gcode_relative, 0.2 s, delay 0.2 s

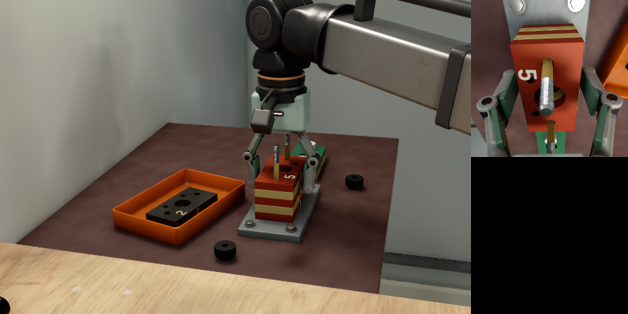R 675 -402 50, 0 0 -100, 100 2 0, 67. Base. Camera 490 371 399, 29 -89 -36, -95 -30 -3

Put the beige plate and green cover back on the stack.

G91 G1 X0.0 Y0.0 Z33.9
